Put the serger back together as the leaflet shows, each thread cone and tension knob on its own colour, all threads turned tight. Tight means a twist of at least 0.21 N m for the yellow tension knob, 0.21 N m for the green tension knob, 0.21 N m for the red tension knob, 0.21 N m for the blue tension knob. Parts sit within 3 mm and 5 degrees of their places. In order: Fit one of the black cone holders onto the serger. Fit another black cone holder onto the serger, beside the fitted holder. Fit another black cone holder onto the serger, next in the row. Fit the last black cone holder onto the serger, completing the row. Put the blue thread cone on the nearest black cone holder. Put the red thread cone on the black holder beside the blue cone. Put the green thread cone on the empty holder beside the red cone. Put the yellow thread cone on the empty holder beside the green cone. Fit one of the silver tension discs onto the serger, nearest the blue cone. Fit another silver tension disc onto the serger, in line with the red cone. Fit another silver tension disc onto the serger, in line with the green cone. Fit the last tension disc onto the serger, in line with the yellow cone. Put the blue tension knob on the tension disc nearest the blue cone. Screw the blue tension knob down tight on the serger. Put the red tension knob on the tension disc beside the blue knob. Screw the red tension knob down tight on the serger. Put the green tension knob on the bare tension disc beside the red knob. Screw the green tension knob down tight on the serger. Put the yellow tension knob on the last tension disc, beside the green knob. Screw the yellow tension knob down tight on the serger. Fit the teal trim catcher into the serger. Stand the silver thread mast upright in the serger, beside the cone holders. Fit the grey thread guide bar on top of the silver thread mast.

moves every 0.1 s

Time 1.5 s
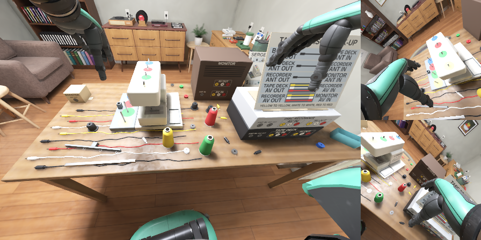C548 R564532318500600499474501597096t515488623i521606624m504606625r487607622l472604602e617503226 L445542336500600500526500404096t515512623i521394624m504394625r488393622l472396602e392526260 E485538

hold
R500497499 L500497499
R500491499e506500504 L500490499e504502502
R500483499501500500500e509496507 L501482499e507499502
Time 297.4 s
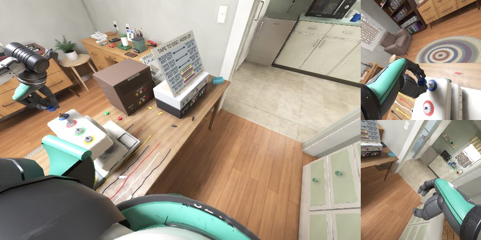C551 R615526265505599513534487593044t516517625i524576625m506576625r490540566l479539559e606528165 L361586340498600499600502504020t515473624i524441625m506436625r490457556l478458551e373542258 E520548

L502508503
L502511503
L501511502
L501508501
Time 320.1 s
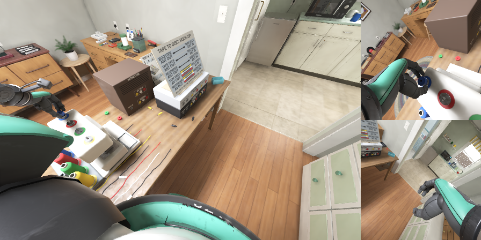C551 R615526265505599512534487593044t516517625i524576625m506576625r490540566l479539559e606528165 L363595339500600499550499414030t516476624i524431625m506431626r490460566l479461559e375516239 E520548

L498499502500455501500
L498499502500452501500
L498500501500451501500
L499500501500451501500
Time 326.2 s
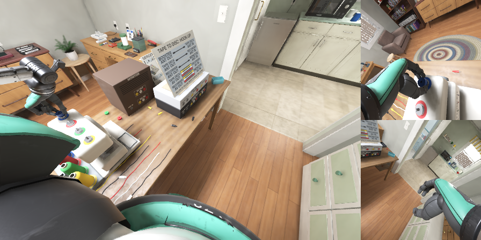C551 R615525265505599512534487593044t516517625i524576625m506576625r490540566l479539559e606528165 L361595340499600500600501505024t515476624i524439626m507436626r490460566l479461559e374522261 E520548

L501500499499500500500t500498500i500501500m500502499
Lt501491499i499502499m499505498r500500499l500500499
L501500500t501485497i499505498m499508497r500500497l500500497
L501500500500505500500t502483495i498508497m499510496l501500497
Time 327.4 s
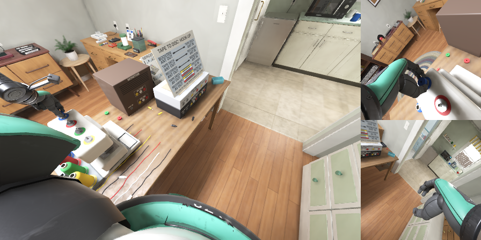C551 R615526265505599512534487593044t516517625i524576625m506576625r490540566l479539559e606528165 L363595340498600498555499416019t516473624i524441625m506436626r491460558l479460553e375512243 E520548

L500500498500537499500
L499500498500532500500r499499499l500499499
L498499498500531500500e495524488
L498500498500533499500
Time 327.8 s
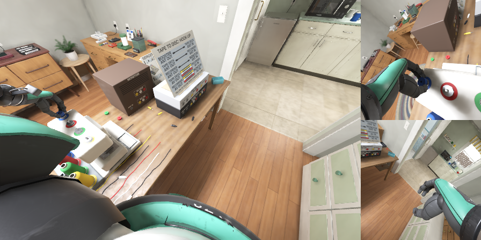C551 R615526265504599512534487593044t516517625i524576625m506576625r490540566l479539559e606528165 L363595339497600498508498400020t516473624i524440625m506436626r490459557l478459551e375515239 E520548

L498500498500535499500r500499499
L498500498500539499500
L498500498500544499500
L498500499500548499500
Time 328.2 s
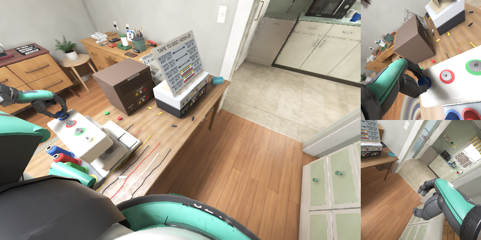C551 R615526265504599513534487593044t516517625i524576625m506576625r490540566l479539559e606528165 L363596339498600499454498411020t516473624i524440625m506436626r490458556l478458551e372529242 E520548

L497500499500549500500
L497499499500542500500t498483495r500499499
L497499500499529499500
L497499501499517500500t498492498i499505499m500506498
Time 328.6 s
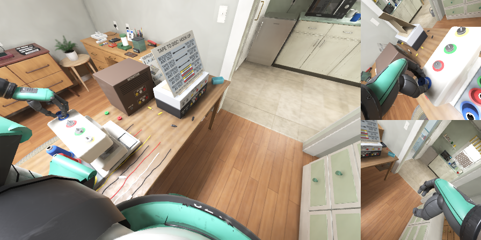C551 R615526265505599513534487593044t516517625i524576625m506576625r490540566l479539559e606528165 L362596338498600499413498451020t516473624i524440625m506436626r490457556l478458551e372533256 E520548

L498499501500509500500t501500500i500501500m500501500r500501500
L498499500500504500500t500501500i500499500m500499500
Lt499502500i500499500m500498500
Li500498499m500498499
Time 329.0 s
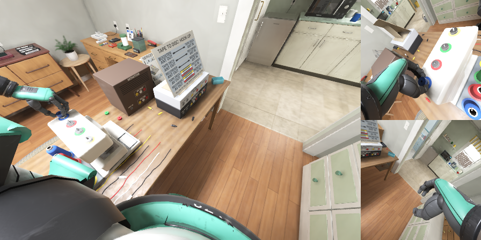C551 R615526265505599513534487593044t516517625i524576625m506576625r490540566l479539559e606528165 L362596338498600499409498458024t517474625i524437626m506434626r490458556l478458551e373533259 E520548

Lt499503500i499498499m500498499
Lt500503500i499497499m500497499
Lt500501500
L500500501500496500500m500499500
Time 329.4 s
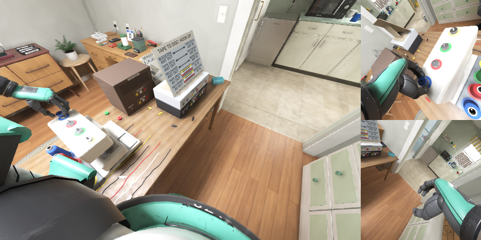C551 R615526265505599512534487593044t516517625i524576625m506576625r490540566l479539559e606528165 L362596338498600499409498458030t516477624i523434625m507431625r490458556l478458551e373533259 E520548

L500500501500489500500
L500501500500477500500i500498501m500499501r500501502l500501501
L500500500500463500500t499499500i500497500m500499500r500501503l501503503
L500500500501454500500m499500500r500501507l500502505
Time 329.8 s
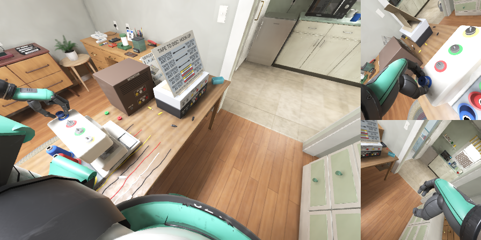C551 R615526265505599512534487593044t516517625i524576625m506576625r490540566l479539559e606528165 L362596339498600498427497431031t516477625i523432626m507430626r490459558l478460552e372532250 E520548

L501499500501451500500m500501500l500501503
L501499500501454500500m500501500l500500502
L501499501501459500500r500500502l501500502e505472483
L500499502501463501500r500500502
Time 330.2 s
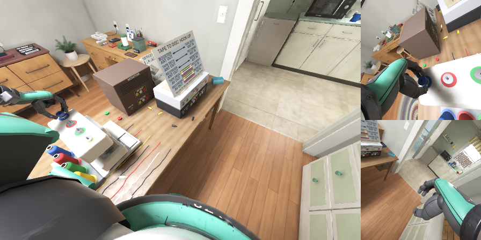C551 R615526265505599513534487593044t516517625i524576625m506576625r490540566l479539559e606528165 L362596339499600498485498401030t515476625i523431625m506431626r490459563l479461556e374523239 E520548

L500499502501466501500r500500502l500500502
L501500501501468500500r500500502l500500502
L502500500501470499500e505480508
L501500500500468500500l500500502
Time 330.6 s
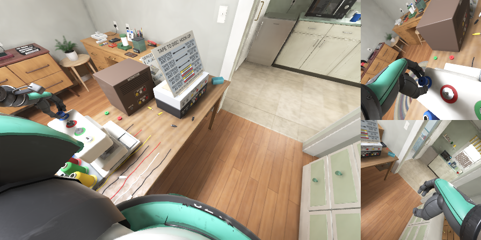C551 R615526265505599512534487593044t516517625i524576625m506576625r490540566l479539559e606528165 L362596339499600499530499405030t515476625i523431625m506431626r490460566l479461559e376509242 E520548

L499500501500463500500l500500501e498505507
L498500502500459501500
L498499502500455501500
L499499502500453501500
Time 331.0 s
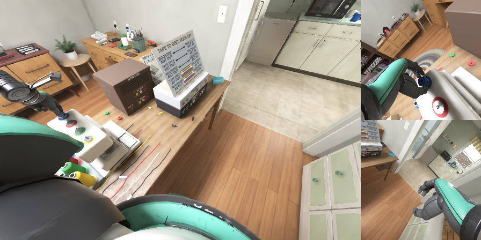C551 R615525265505599513534487593044t516517625i524576625m506576625r490540566l479539559e606528165 L362595340500600499577500436030t515476625i523431625m506431626r490460566l478461560e375512247 E520548

L499500501500451500500
L499500500500453500500t500496500i500502501m500504500
L499500500499464500500t500494500i500504501m500506500
L499500500499476500500i500504500
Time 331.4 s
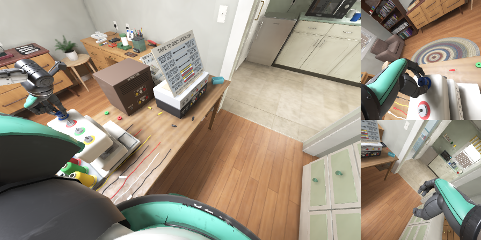C551 R615525265505599513534487593044t516517625i524576625m506576625r490540566l479539559e606528165 L362595340499600501599501489027t515475625i523432626m506433626r490460566l478461560e374518259 E520548

L500500499499488500500t500500499i500507500m500501500
Lt501500499i500506499
Li500506500
Lt501496499i500502499m500504498
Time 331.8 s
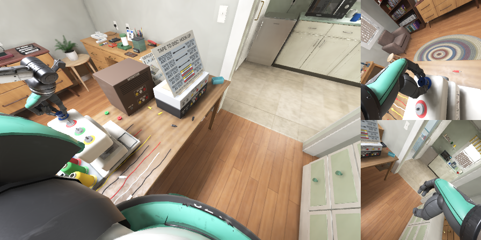C551 R615525265505599513534487593044t516517625i524576625m506576625r490540566l479539559e606528165 L361595340499600500600501505024t515475624i524438626m506434626r490460566l478461560e374520262 E520548

L500500500499502500500t501490498i500504499m500506498r500500498l501500498
L500500500499508500500t501486497i499505498m500507497r500500497
L500500500500518500500l501500497e499495486
L501500500500532500500i499505498r500500497
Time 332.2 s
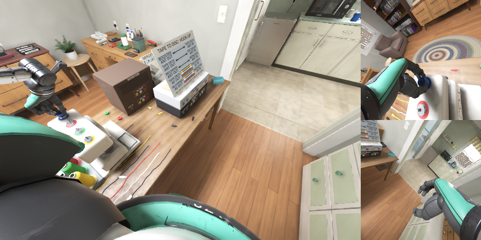C551 R615526265505599512534487593044t516517625i524576625m506576625r490540566l479539559e606528165 L361595340499600499600501492021t516473624i524439625m507436625r490460563l479461557e374519259 E520548

L501500500500542500500t500487497r500500497l501500497
L501500499500547500500t500486496m499507498
L501500499500548500500t500484496i499506498r500500497l500500498
L501500499500546500500t500483495i499507498m500508497l500500498
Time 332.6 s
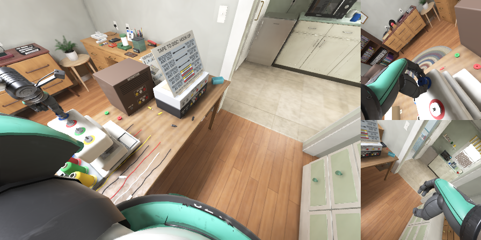C551 R615526265505599513534487593044t516517625i524576625m506576625r490540566l479539559e606528165 L362595340499600498580500440020t516473624i524439625m506436625r491460561l480461555e375512247 E520548

L500500498500544500500r499500497l500500498
L499500498500538499500m500509497l500499498
L499500499500532499500t499484496r500499498
L498500499500529500500e496514492
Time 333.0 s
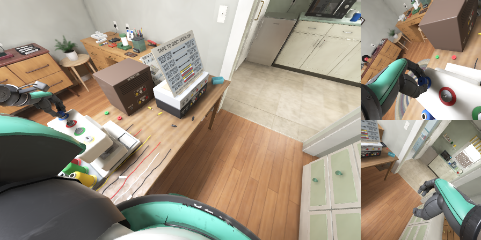C551 R615526265505599512534487593044t516517625i524576625m506576625r490540566l479539559e606528165 L363595339498600498532499405020t516472624i524439625m506435625r490460558l479460552e377508243 E520548

L498500499500530500500l500499499
L498500499500532499500r499499499
L498500499500535499500
L498500500499539499500
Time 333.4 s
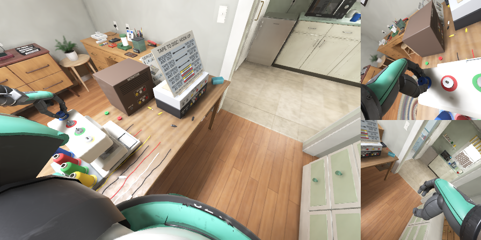C551 R615526265504599513534487593044t516517625i524576625m506576625r490540566l479539559e606528165 L362596339497600499482498402020t517472624i524439625m506435626r490459556l478459551e374521239 E520548

L498500500499544499500t497484495r500498499l500499500
L498500500499548499500
L498500500500549499500
L498500500500541499500
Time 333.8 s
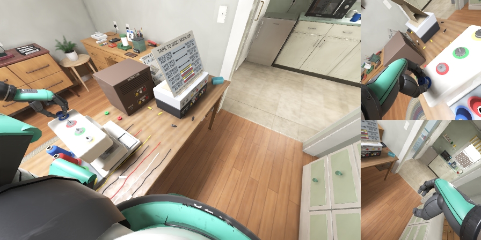C551 R615526265504599513534487593044t516517625i524576625m506576625r490540566l479539559e606528165 L362596339497600499425497434020t516472624i524439625m506435626r490457556l478458551e372531250 E520548

L498499501499528499500t497485496m500509497
L498499501499516499500t498493498i499504499m500504498
L498500501500508500500t500501500i499500500m500501500
Li500499500m500499500
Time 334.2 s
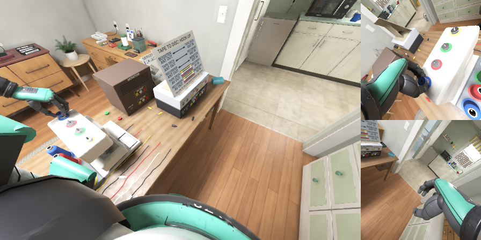C551 R615526265505599513534487593044t516517625i524576625m506576625r490540566l479539559e606528165 L362596338498600499410498457021t517472624i524438626m507435626r490457556l478458551e372533259 E520548

L499500501499501500500t500502500i500499500m500499500
Lt499502500i500498500m500498500
Lt499504500i500497500m500497500
Lm500497500
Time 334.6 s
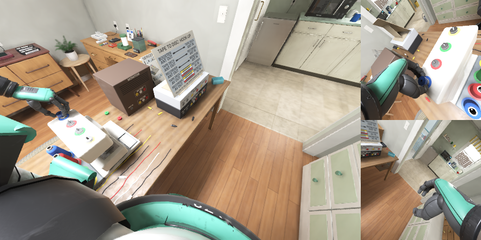C551 R615526265505599513534487593044t516517625i524576625m506576625r490540566l479539559e606528165 L362596339498600499409498458026t517474624i524435626m506432626r490457556l478458551e373533259 E520548

Lt500501500i500498499
L500499500500495500500
L500499500500488500500t500499500i500499500r500501501l500500501
L501500500500475500500t499499500i500498500m500501499r500502504l501502503
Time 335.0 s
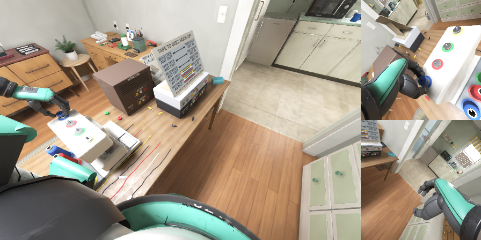C551 R615526265505599512534487593044t516517625i524576625m506576625r490540566l479539559e606528165 L362596339498600498413497451030t516476624i524433625m507430626r490457556l478458551e372532257 E520548

L501500500500462500500i499498500r500501503l501503504
L501500500501454500500r500502506l500501504
L501499500501451500500r500500504l500501503
L501499501501454500500r500500504
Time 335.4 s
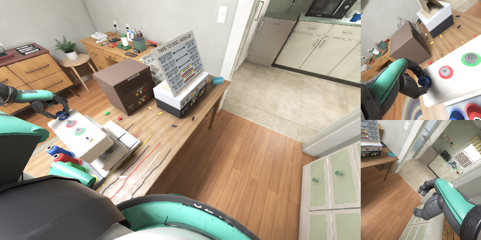C551 R615526265505599512534487593044t516517625i524576625m506576625r490540566l479539559e606528165 L362596339499600498457497410030t516476624i524431625m507431625r490459562l478460556e373527243 E520548

L500499501501459500500r500500502l501500502
L500499501501463500500r500500502l501500502e507464497
L500500501501467500500r500500502
L501500501501470500500r500500502l500500502
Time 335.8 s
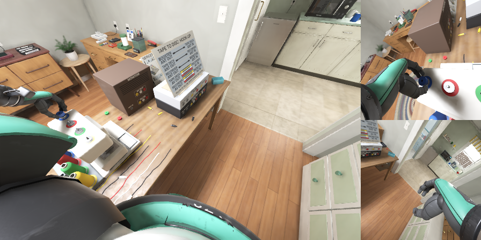C551 R615526265505599512534487593044t516517625i524576625m506576625r490540566l479539559e606528165 L362596339499600499510499401030t516476624i524431625m507431625r490459565l479461558e375512241 E520548

L502500501500472500500r500501501e507475512
L502500501500470500500
L499500501500465500500e498505505
L498499501501462501500
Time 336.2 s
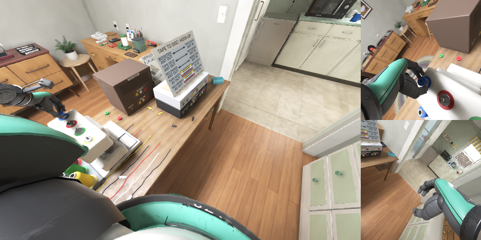C551 R615526265505599512534487593044t516517625i524576625m506576625r490540566l479539559e606528165 L363596339500600498546499411030t515476624i524431625m507431625r490460566l478461560e377506245 E520548

L498499502501457501500
L498499502500453501500
L498500502500451500500
L499500501500452500500t500498500i500501500m500502500
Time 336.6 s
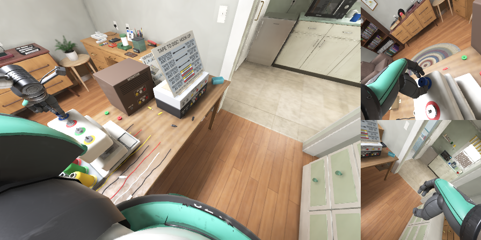C551 R615526265505599513534487593044t516517625i524576625m506576625r490540566l479539559e606528165 L362595340499600500589500455030t515476624i524431625m507431625r490460566l478461560e375512254 E520548

L500500500499462500500t500499500i500504500m500505500
L500500499498474500500
L500500499499486500500t500501500i500504500m500505500
Li500504500m500499500
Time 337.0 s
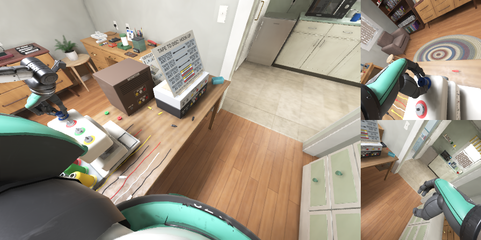C551 R615526265505599512534487593044t516517625i524576625m506576625r490540566l479539559e606528165 L361595340499600500600501504026t515475624i524435625m507435625r490460566l478461560e375518262 E520548

Li500504500m500499500
Li500504500
Li500504500
Lt500493499i500502499m500504499l500500499
Lt501487497i499504498m499507498r500500497l501500497
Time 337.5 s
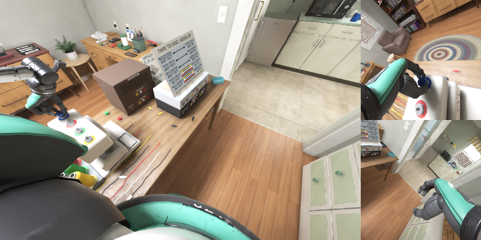C551 R615526265505599512534487593044t516517625i524576625m506576625r490540566l479539559e606528165 L361595340499600499600501504024t515475624i524439625m507434625r490460566l478461560e375518262 E520548

L500500500i499504498
L500500500500507500500r500500497
L500500500500516500500t500489498i499505499m500506498r500500497l501500498
L500499500500529500500l501500498
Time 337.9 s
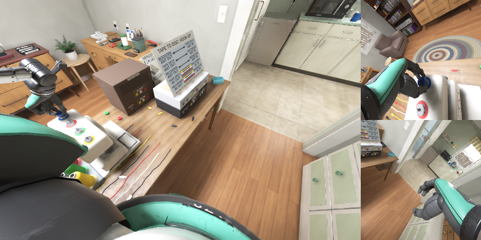C551 R615526265505599512534487593044t516517625i524576625m506576625r490540566l479539559e606528165 L362595340499600499600501493020t516473624i524439625m506435625r490460562l479461556e375516260 E520548

L500500499499540500500r500500497l500500498e501483471
L501500499499547500500t500488497m500506498r500500497l500500498
L501500499500549500500t499486496i499505498m500507497l500500498
L501500498500548500500t499485496i499506498r500499498l500499498
